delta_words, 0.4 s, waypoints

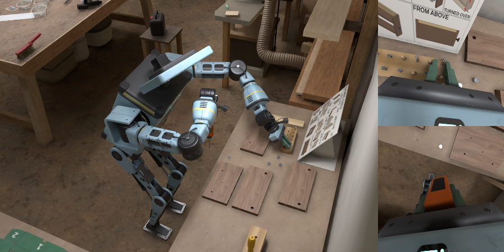R 36 1308 1401, 1 100 0, 9 0 -100, 42. L 468 1481 1423, 65 70 -29, -41 0 -91, 18. Base. Camera 2312, -3 68 73, 100 5 0

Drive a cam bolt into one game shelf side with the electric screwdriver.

R up 1 close 10 L left 1 down 2 tipaway 0 B500500500
